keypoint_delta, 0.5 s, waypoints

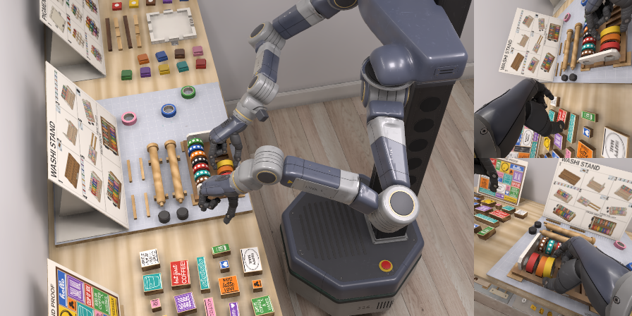R -60 1416 1165, -1 90 -44, -97 -11 -20, 27, tips 14 17 124, 15 73 126, 7 45 64, -10 43 57, -22 42 52. L -76 1314 928, -19 94 -28, 83 0 -55, 34, tips 15 -13 124, 15 -80 126, 6 -44 74, -10 -40 66, -21 -39 60. Base. Camera 1476, -1 77 64, 100 2 0

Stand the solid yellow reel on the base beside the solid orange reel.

R496511511493488480522492486t500509499i501491499m500500500r500500500l500500500 L500500500496500502504500497t500500500i500499500m500500500r500500500l500500500 B500500500
